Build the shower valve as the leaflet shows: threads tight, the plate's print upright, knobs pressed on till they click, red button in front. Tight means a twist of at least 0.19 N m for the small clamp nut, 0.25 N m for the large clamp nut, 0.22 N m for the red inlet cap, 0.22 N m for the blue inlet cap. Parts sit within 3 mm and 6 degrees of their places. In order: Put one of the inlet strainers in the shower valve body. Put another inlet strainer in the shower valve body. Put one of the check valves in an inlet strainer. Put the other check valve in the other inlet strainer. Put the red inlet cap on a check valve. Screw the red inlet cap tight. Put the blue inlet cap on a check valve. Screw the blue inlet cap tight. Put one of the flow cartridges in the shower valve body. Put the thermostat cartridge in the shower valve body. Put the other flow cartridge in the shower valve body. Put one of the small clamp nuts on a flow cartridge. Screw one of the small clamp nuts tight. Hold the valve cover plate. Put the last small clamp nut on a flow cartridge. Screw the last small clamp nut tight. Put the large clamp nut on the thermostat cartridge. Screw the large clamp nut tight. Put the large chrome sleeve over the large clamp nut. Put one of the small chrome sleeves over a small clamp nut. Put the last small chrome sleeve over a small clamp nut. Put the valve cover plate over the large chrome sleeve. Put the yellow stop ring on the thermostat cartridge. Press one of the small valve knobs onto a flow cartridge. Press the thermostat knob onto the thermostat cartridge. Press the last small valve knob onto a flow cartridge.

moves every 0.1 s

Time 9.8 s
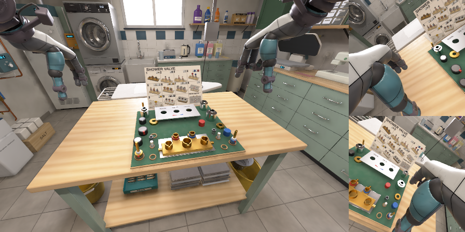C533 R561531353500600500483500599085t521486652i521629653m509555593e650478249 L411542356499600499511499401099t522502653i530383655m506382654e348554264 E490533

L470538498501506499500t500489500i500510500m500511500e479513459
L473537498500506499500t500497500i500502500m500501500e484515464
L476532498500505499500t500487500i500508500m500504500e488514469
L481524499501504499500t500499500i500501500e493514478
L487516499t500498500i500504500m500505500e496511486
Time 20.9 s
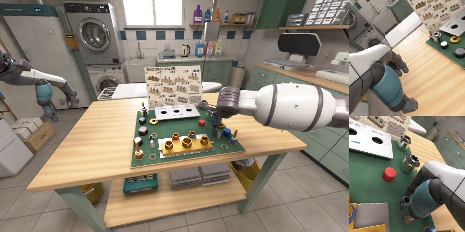C533 R553608385500600500533500594004t522540653i524576654m509554588e643542300 L396562355500600500500500400075t521489654i530395655m506394654e339562245 E490533

R494483498500497500500m500500496
R481479494500492500500m500500496
R468478490500487500500m500500496
R461479487500484500500e490490510
R458480486500483500500m500500496e489489511
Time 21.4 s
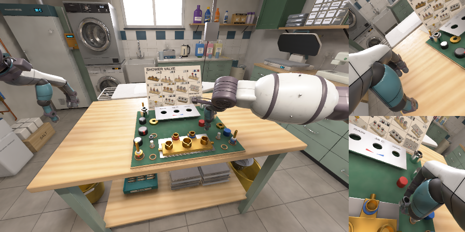C533 R539597380500600500513500599004t522540653i524576655m509555582e641538302 L396562355500600500500500400075t521489654i530395655m506394654e339562245 E490533

R459482486500484500500e488492512
R462484488500485501500e487494512
R471489491499489501500m500501498e491496509
R480491494499492501500e493495506
R491496496
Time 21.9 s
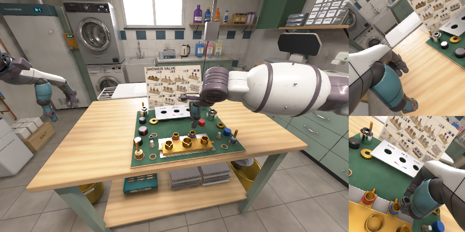C533 R523589375500600500491500600005t522540653i524576655m509556579e635535308 L396561355500600500500500400075t521489654i530395655m506394654e340562245 E490533

R498499499500499500500
hold
hold
R500509499502500502500
R501517498504500502500
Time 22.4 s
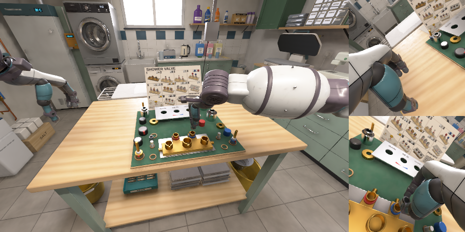C533 R523592375499600502491498600005t522540653i524576655m509556579e635535308 L396561355500600500500500400075t521489654i530395655m506394654e340562245 E490533

R502517498503500502500
R501512499
R500509500501500501500
R499509500
R500509500
